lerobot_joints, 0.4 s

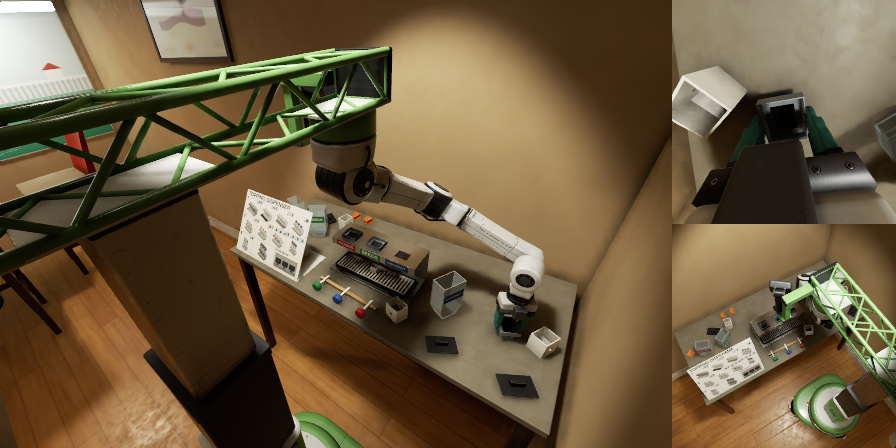R joints 11 61 104 69 -66 -68 64, 617 -396 46, 0 0 -100, -46 89 0, 58. Torso joints 596. Base. Camera -172 -393 890, 63 55 -55, 61 -79 -8
{"j1.pos": 10.8, "j2.pos": 60.9, "j3.pos": 104.4, "j4.pos": 68.9, "j5.pos": -66.0, "j6.pos": -67.6, "j7.pos": 64.4, "grip.pos": 61, "t1.pos": 595.9, "forward.pos": 0.0, "left.pos": 0.0, "turn_left.pos": 0.0}

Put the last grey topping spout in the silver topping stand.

{"j1.pos": 9.6, "j2.pos": 62.6, "j3.pos": 103.6, "j4.pos": 72.5, "j5.pos": -66.3, "j6.pos": -70.1, "j7.pos": 61.5, "grip.pos": 50, "t1.pos": 595.9, "forward.pos": 0.0, "left.pos": 0.0, "turn_left.pos": 0.0}
